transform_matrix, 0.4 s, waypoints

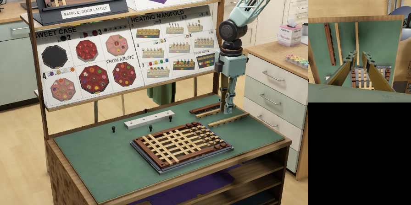R 664 244 96, 0 1 -100, -99 17 0, 22. Base. Camera -620 1306 950, 78 -44 -45, -49 -87 0
matrix: -0.168 -0.986 -0.001 0.664 -0.986 0.168 0.014 0.244 -0.014 0.004 -1.000 0.096; gripper: 0.022
base: 0.000 0.000 0.000

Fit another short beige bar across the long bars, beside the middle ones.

matrix: -0.007 -1.000 -0.001 0.674 -1.000 0.007 -0.005 0.196 0.005 0.001 -1.000 0.079
